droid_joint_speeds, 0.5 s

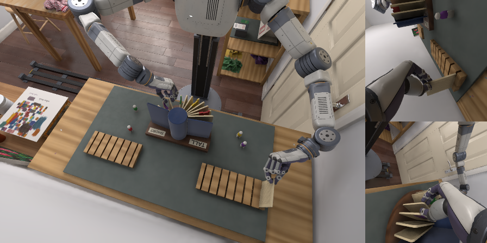R joints 88 44 -101 102 125 -49 -93, 492 -62 1001, 28 27 -92, -59 81 5, 14, tips 15 32 125, 24 61 125, 6 61 125, -10 41 61, -22 40 55. L joints 53 52 -48 54 130 -53 -147, 723 411 998, 86 -8 -50, 8 100 -2, 1, tips 15 -38 125, 24 -54 126, 6 -54 126, -10 -40 66, -21 -39 59. Torso joints 755. Base. Camera 910 128 1678, -43 -13 -89, -27 96 -1

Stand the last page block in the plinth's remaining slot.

[0.03, 0.03, 0.01, 0.04, 0.00, -0.02, 0.03, 0.86, 0.000, 0.000, 0.000, 0.000, 0.000, 0.000, 0.000, 0.000, 0.000, 0.000, -0.002, 0.006, 0.002, -0.001, 0.006, 0.02, 0.02, 0.00, 0.04, -0.02, 0.00, 0.05, 1.00, 0.002, -0.015, -0.009, -0.002, 0.007, -0.003, -0.002, 0.006, -0.005, 0.000, 0.000, -0.007, 0.002, 0.001, -0.005, 0.000, 0.000, 0.000, 0.000]
